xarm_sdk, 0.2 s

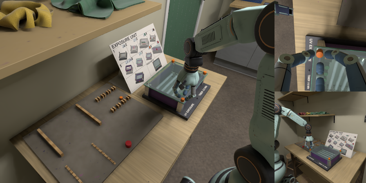R 300 -212 133, 0 0 -100, 92 -40 0, 25, tips 0 -22 147, 16 10 146, -17 10 146. Base. Camera 116 413 690, 44 -61 -66, -80 -60 2
arm.set_servo_cartesian([300.3, -211.9, 132.6, 180.0, -0.3, 66.3])
arm.set_gripper_position(148)
arm.move_thumb(0.0, -22.0, 146.6)
arm.move_index(16.4, 9.8, 146.4)
arm.move_middle(-17.4, 9.8, 146.2)
base.move(0.0, 0.0, 0.0)

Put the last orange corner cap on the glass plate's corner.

arm.set_servo_cartesian([316.7, -206.6, 135.6, 179.5, -0.4, 72.3])
arm.set_gripper_position(218)
arm.move_thumb(0.0, -26.1, 146.2)
arm.move_index(22.8, 13.2, 146.8)
arm.move_middle(-22.7, 13.2, 146.4)
base.move(-0.1, 0.1, 0.0)
